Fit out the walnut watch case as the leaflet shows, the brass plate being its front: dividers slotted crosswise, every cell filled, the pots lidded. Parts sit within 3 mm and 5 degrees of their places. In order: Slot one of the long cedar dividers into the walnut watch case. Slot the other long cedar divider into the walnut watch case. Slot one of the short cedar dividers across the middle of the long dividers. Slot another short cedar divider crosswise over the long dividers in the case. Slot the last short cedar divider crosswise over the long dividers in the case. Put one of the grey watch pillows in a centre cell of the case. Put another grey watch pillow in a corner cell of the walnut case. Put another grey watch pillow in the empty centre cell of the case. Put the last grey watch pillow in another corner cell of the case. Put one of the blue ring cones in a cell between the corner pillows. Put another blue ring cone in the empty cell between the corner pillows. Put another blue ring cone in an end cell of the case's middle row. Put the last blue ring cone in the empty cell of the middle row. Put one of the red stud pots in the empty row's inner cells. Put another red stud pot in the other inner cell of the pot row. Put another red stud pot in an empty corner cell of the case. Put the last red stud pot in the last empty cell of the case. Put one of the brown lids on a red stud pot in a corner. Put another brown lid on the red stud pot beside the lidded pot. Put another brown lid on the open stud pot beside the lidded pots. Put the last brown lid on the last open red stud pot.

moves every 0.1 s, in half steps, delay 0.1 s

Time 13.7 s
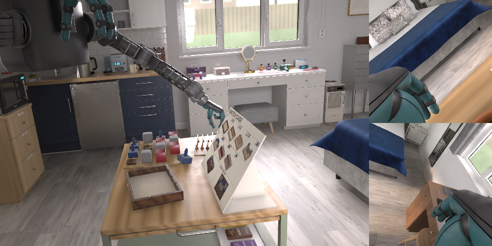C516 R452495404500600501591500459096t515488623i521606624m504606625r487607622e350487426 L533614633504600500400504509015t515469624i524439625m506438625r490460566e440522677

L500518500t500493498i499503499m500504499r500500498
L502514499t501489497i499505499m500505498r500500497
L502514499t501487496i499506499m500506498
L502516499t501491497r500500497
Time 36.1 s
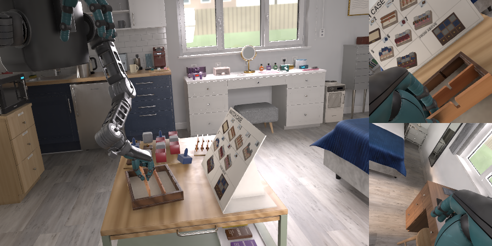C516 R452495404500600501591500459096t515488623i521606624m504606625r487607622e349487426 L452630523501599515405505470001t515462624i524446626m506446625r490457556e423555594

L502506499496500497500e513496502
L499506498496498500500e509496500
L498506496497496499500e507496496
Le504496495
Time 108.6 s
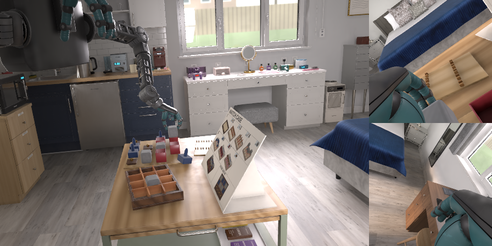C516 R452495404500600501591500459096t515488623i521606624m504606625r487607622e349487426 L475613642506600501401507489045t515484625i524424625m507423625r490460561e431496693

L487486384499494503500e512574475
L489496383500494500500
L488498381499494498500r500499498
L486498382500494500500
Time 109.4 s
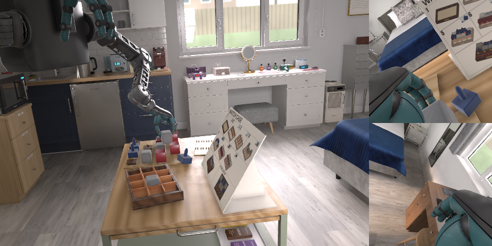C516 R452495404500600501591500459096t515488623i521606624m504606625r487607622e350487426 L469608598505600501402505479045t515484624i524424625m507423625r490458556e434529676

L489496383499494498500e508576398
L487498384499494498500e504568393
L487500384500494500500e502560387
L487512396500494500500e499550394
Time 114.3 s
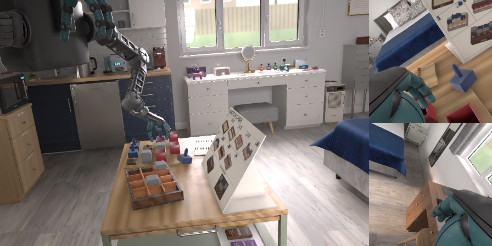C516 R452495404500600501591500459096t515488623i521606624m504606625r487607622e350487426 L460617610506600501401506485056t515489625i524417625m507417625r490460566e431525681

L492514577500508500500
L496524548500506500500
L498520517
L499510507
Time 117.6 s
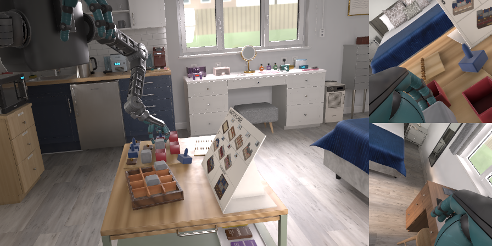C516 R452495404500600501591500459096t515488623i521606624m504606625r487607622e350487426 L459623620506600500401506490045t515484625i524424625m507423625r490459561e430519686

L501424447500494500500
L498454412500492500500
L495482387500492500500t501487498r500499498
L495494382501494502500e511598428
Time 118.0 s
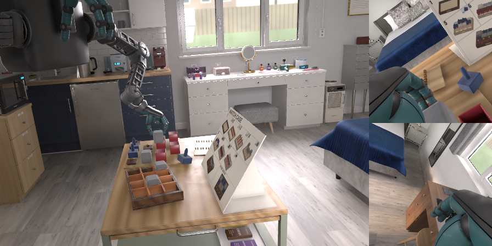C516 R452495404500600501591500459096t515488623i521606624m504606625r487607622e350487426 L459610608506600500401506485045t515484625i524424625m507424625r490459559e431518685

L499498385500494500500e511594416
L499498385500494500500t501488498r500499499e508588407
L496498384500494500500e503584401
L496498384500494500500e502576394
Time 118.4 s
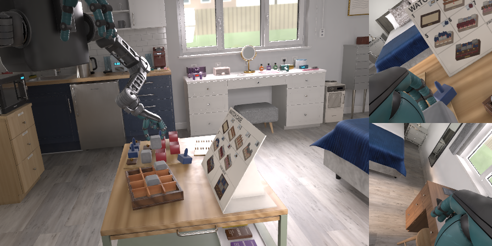C516 R452495404500600501591500459096t515488623i521606624m504606625r487607622e350487426 L458610585505600501402505480045t515484625i524424625m507423625r490458557e433537669

L496498384499492498500e502566390
L496498384499492498500e501554385
L496498384500494500500e498544383
L497498386500494500500e496534384
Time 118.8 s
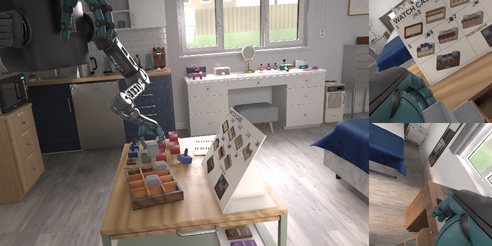C516 R452495404500600501591500459096t515488623i521606624m504606625r487607622e350487426 L457610561505600501403505475045t515484624i524424625m507423625r490458557e433550647

L497500390500494500500e494526385
L497506397500494500500e491516391
L497520427500494500500e488510420
L499530460
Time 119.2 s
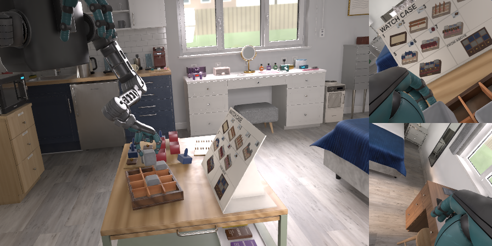C516 R452495404500600501591500459096t515488623i521606624m504606625r487607622e350487426 L456611540504600502405505471045t515484624i524424625m507423625r490458557e431556624

L500526487499498498500
hold
hold
hold
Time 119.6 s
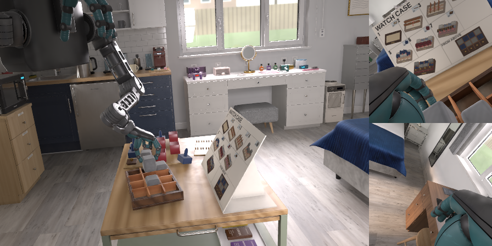C516 R452495404500600501591500459096t515488623i521606624m504606625r487607622e350487426 L456615537505600502405505469045t516484624i524424625m507423625r490458557e430557618

hold
L498518501501500502500
L498536501504500503500
L497542499
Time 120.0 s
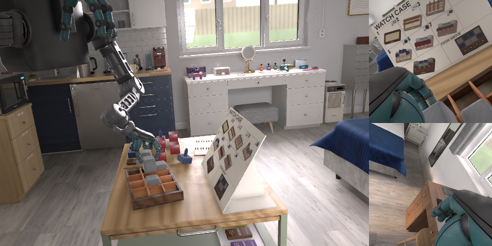C516 R452495404500600501591500459096t515488623i521606624m504606625r487607622e350487426 L455617537504600502405505469045t516484624i524424625m507423625r490458557e429557618

L499536498
L500540500
L501544502
L500538500
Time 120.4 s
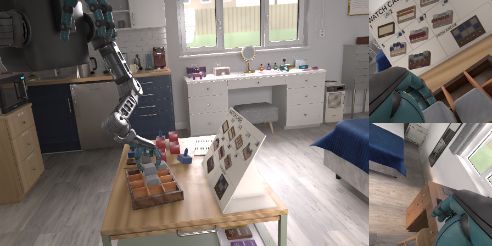C516 R452495404500600501591500459096t515488623i521606624m504606625r487607622e350487426 L455626537504600503405505469045t516484624i524424625m507423625r490458557e427558616

L499526498e502500495
L500514500e504498498
hold
hold
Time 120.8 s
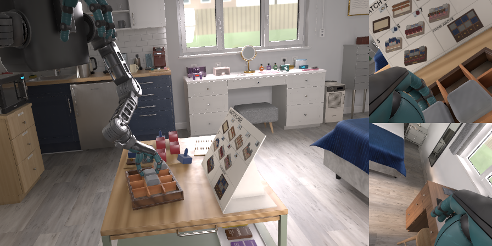C516 R452495404500600501591500459096t515488623i521606624m504606625r487607622e350487426 L455630537504600503405505469045t516484624i524424625m507424625r490458557e427558615

L500500500
hold
Lt500494499i499503499m500503499
Lt500499500i500501500m500501500
Lt500502500i500498500m500498500
Lt500504500i500495500m500495500
Lt500505500i500494500m500494500r500501502
Lr500501505
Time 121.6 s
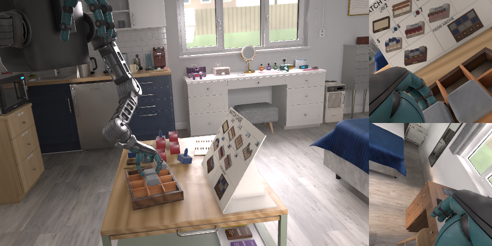C516 R452495404500600501591500459096t515488623i521606624m504606625r487607622e350487426 L455630537504600503405505469050t515487624i524422625m507421626r490458557e427558615

Lt500501500r500502506
Lr500501506
Lr500501505
hold
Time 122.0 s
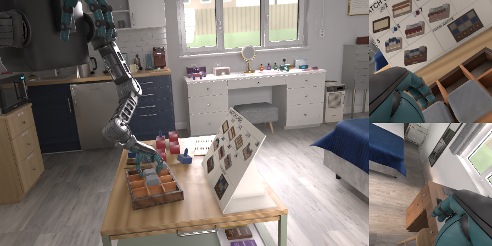C516 R452495404500600501591500459096t515488623i521606624m504606625r487607622e350487426 L455630537504600503405505469057t515490624i524417625m507417626r490460563e427558615

L500498500
hold
L500484500
L501464502
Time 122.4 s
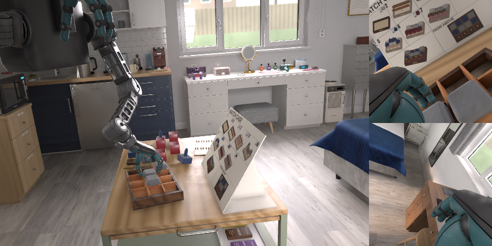C516 R452495404500600501591500459096t515488623i521606624m504606625r487607622e350487426 L455630537504600503405505469057t515489624i524417625m507417626r490460566e427558615

L498448517500502500500
L490446544500506500500
L484460575500510500500
L479482596500510500500e511486603
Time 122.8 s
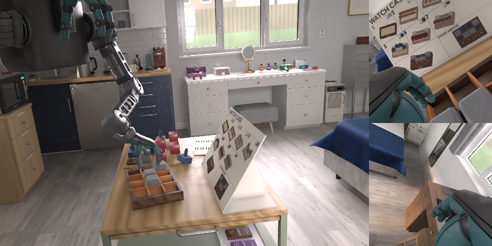C516 R452495404500600501591500459096t515488623i521606624m504606625r487607622e350487426 L455621540504600503404505471057t515489624i524417625m507417626r490460566e428558621

L477496604500508500500e506478608
L476500606500508500500e502472608
L478500605500508500500e497466608
L479500607500508500500e496460607
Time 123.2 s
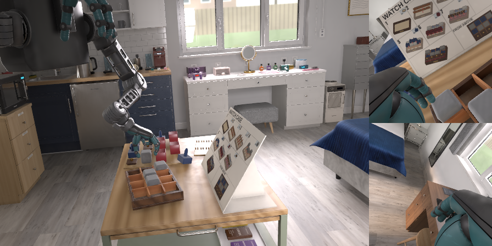C516 R452495404500600501591500459096t515488623i521606624m504606625r487607622e349487426 L451618560505600502403505477057t515489624i524417625m507417626r490460566e430554642

L479500607500508500500e496452602
L478500605500508500500e496444598
L478500605500508500500e495436591
L478500603500508500500e497430586
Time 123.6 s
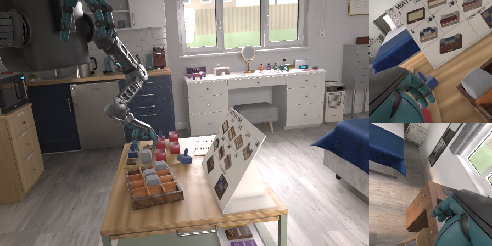C516 R452495404500600501591500459096t515488623i521606624m504606625r487607622e350487426 L446618582506600501402506484057t515489624i524417625m507417626r490460566e429544663

L483506586500508500500
L488520557500506500500
L494524526500504500500
L496516509
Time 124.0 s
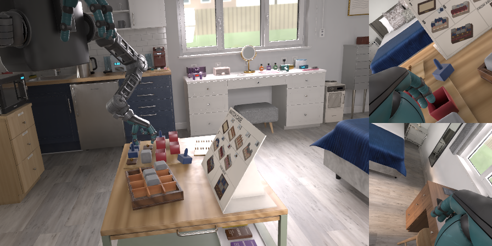C516 R452495404500600501591500459096t515488623i521606624m504606625r487607622e349487426 L443619599506600501401506489057t515489624i524417625m507417626r490460566e428533676

hold
hold
hold
L503512489
L503526480
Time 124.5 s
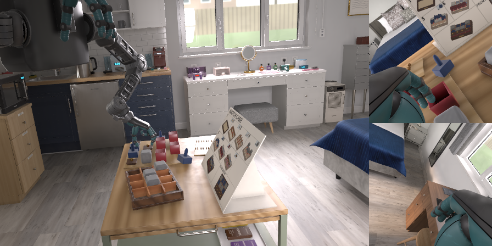C516 R452495404500600501591500459096t515488623i521606624m504606625r487607622e349487426 L443621600506600501401506490057t515489624i524417625m507417626r490460566e428533676

L503534480
L501532488
L501532497
L500530500
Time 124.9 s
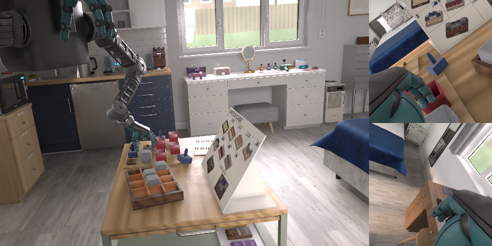C516 R452495404500600501591500459096t515488623i521606624m504606625r487607622e349487426 L443627597506600501401506490057t515489624i524417625m507417626r490460566e427537673

L500518500498502501500
L500506500
L501500502500500500500
hold
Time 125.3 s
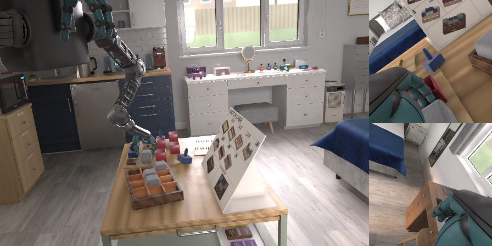C516 R452495404500600501591500459096t515488623i521606624m504606625r487607622e349487426 L443631597506600500401506491057t515489624i524417625m507417626r490460566e426538672

hold
Lt500495500i500505500m499505500
hold
Lt500495500i500505500m500505500
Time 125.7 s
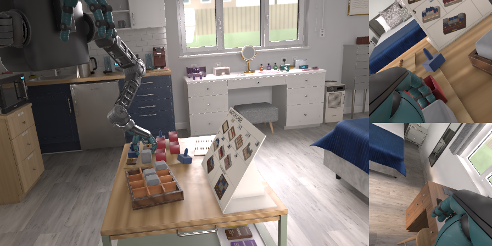C516 R452495404500600501591500459096t515488623i521606624m504606625r487607622e349487426 L443631597506600501401506490056t515489624i524418625m507418626r490460566e426539672

Lt500496500i500505500m500506500
Lt500501500i500505500m500506500
Lt500498500i499501500m500501499
Lt500492499i499501500m500502499r500500499
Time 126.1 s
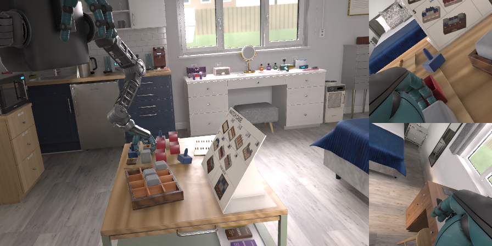C516 R452495404500600501591500459096t515488623i521606624m504606625r487607622e349487426 L443631597506600501401506490047t515486624i524423626m506423626r490460566e426539672

Lt501486498i499502499m500502498r500500497
L500486500i500504499m500504499
L500462500i500507499m500507499r500500497
L503434496t500489499r500500497e515478515
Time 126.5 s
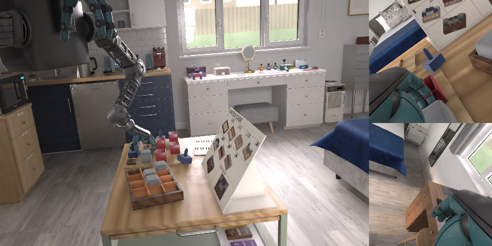C516 R452495404500600501591500459096t515488623i521606624m504606625r487607622e349487426 L443630597506600501401506490046t516483624i524422625m506422625r490460563e426538672

L508412485500496500500e518478513
L519416460500494500500r500500497e519498490
L532446428500494500500
L541476403500494500500r500499497
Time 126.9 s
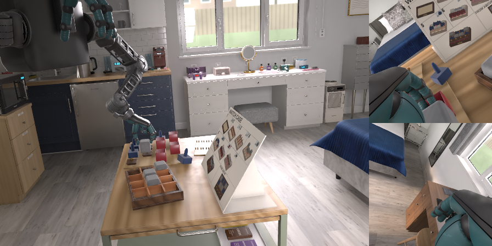C516 R452495404500600501591500459096t515488623i521606624m504606625r487607622e350487426 L445615594506600500401506488045t515484624i524424625m506424626r490460560e429535674

L544490392500494500500
L546494391500494500500
L546496393502494499500r500499499e522546397
L546496393500494500500e522536395
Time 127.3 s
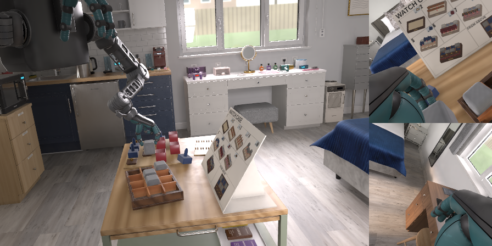C516 R452495404500600501591500459096t515488623i521606624m504606625r487607622e350487426 L453612573505600501401505484045t515484624i524424625m506424626r490459557e432546657

L544496392500494500500e520528394
L543496395500494500500r500499499
L545494394499494498500
L546494393499494498500
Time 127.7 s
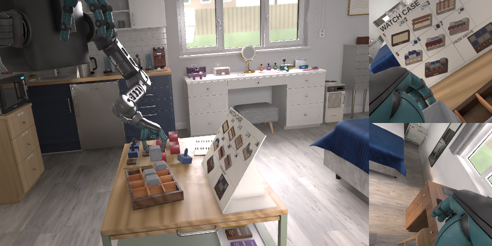C516 R452495404500600501591500459096t515488623i521606624m504606625r487607622e350487426 L462611552504600502402505479045t515484624i524424625m506424626r490458557e436552635

L546496393499494498500
L546496393500494500500e511488387
L545494394500494500500e510478385
L542502402499494498500e504474391
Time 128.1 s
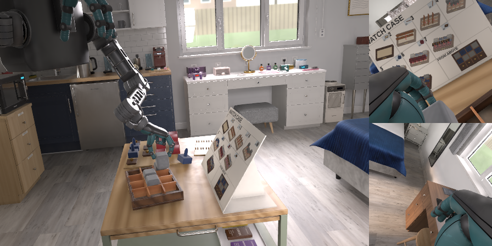C516 R452495404500600501591500459096t515488623i521606624m504606625r487607622e350487426 L471611530504600502403504474045t515484624i524424625m506424626r490457556e437553612

L534520416499496498500e497474402
L523538442500496500500e499472423
L515546469500496500500e504476448
L509538491e504484473
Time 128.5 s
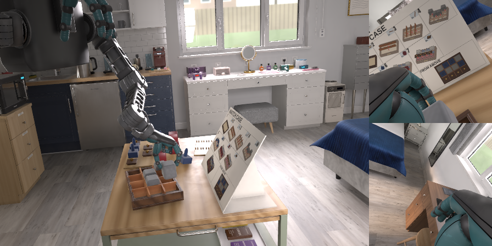C516 R452495404500600501591500459096t515488623i521606624m504606625r487607622e350487426 L477615513504600502404504471045t515484624i524424625m507424626r490457556e437547592

Le502494492
hold
L500500500
hold
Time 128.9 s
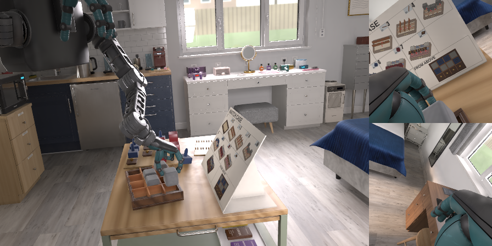C516 R452495404500600501591500459096t515488623i521606624m504606625r487607622e350487426 L478620512504600502405504470045t515484624i524424625m507424626r490457556e437545588

Lt502487498i499505499
L496504497498498501500
L493510495e501494488
L493518495e506490485
L498526496e507486483
